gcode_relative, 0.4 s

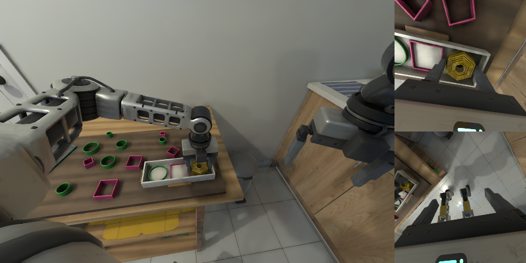R 377 -129 1040, 0 0 -100, 0 -100 0, 110. L 413 154 845, 0 0 -100, 52 -86 0, 67. Base. Camera 117 34 1290, 69 30 -66, 40 -92 0

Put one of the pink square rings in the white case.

T2 G91 G1 X0.0 Y0.0 Z6.3 A0.0 B0.0 C0.0 S72.2
